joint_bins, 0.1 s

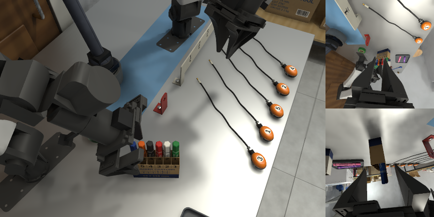R joints 35 -39 147 28 90 0, 260 -158 86, 56 41 -72, -58 81 0, 75. L joints 29 3 87 81 58 -71, 298 106 188, -15 -52 -84, 98 -22 -3, 23. Camera 451 -304 571, -36 45 -82, 80 60 -2

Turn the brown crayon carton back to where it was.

128 121 117 145 128 128 254 128 128 128 128 128 128 78
